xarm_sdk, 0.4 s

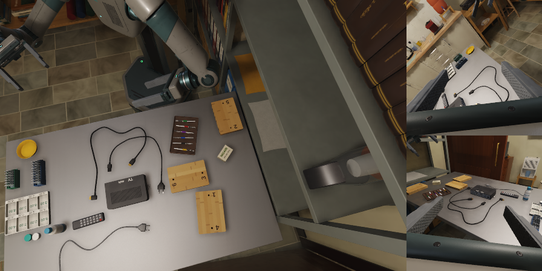R 571 -35 269, 25 94 -23, 95 -28 -13, 128. L 436 450 347, 50 -76 -41, -83 -29 -48, 112. Base. Camera 652 823 1053, -25 -14 -96, -49 87 0
right.set_servo_cartesian([570.6, -34.9, 268.8, -150.2, -74.3, 44.6])
right.set_gripper_position(850)
left.set_servo_cartesian([435.9, 450.1, 346.9, -130.5, -51.2, -113.0])
left.set_gripper_position(744)
base.move(0.0, 0.0, 0.0)

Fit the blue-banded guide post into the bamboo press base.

right.set_servo_cartesian([570.4, -34.8, 269.1, -150.3, -74.4, 44.7])
left.set_servo_cartesian([434.1, 456.2, 311.6, -131.7, -43.2, -132.0])
left.set_gripper_position(684)
base.move(0.0, 0.1, 0.0)
